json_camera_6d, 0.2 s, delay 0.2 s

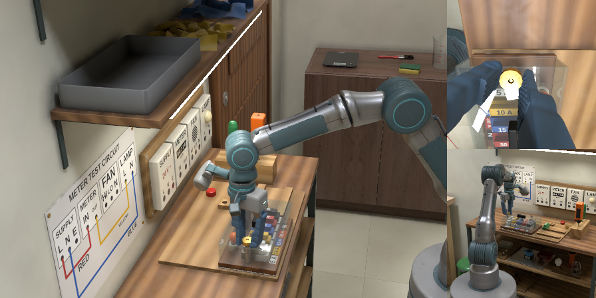R 49 224 1501, 3 89 45, -84 -22 49, 26. Base. Camera 984, -4 -89 -45
{"arm": {"position": [0.049, 0.224, 1.501], "rotation": [-0.536, 0.395, -0.746, -0.844, -0.221, 0.488], "gripper": 0.026}, "base": [0.000, 0.000, 0.000]}

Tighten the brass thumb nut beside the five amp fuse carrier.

{"arm": {"position": [0.050, 0.224, 1.503], "rotation": [-0.696, 0.342, -0.632, -0.718, -0.298, 0.629], "gripper": 0.020}, "base": [0.000, 0.000, 0.000]}
